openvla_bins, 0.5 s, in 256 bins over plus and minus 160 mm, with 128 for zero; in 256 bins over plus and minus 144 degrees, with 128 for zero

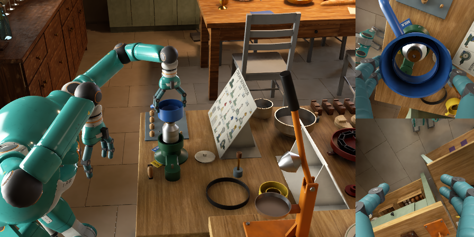R -240 135 1262, 2 85 52, 37 -49 79, 86, tips 0 -53 145, 12 51 147, -12 51 147. L -32 -53 1786, 1 86 50, 95 -16 26, 103, tips 0 62 146, 12 -58 147, -12 -58 147. Base. Camera 1871, -2 -86 -51

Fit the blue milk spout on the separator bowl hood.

128 128 128 128 128 128 175 128 128 128 128 128 128 128 128 128 127 150 141 129 127 129 177 128 128 128 128 128 128 128 128 128 128 128 128
